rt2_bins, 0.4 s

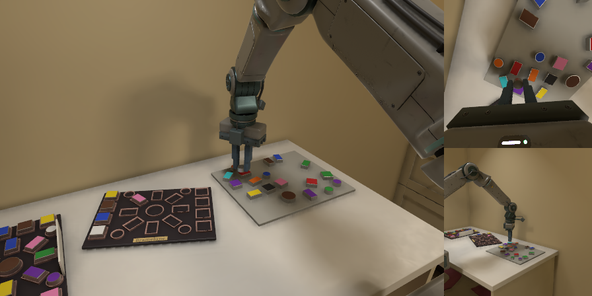R 654 -52 57, -1 1 -100, -82 -57 0, 21. Base. Camera 31 319 469, 80 -40 -45, -45 -89 -1

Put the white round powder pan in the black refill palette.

0 145 196 128 128 128 163 220 128 128 128
